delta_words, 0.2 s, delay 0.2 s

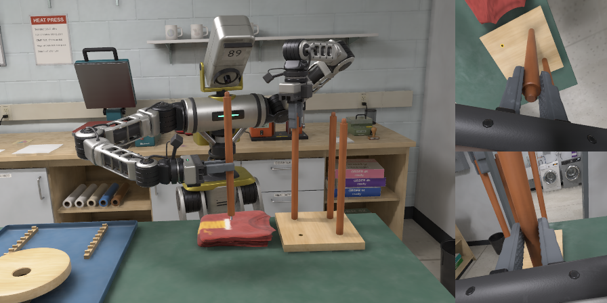R -7 304 1027, 98 0 20, 20 0 -98, 19. L 191 227 1178, 0 100 -1, 62 0 79, 19. Base. Camera 553, -1 25 97, 100 3 0

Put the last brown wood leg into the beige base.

R right 0 close 19 L down 1 cw 56 close 19
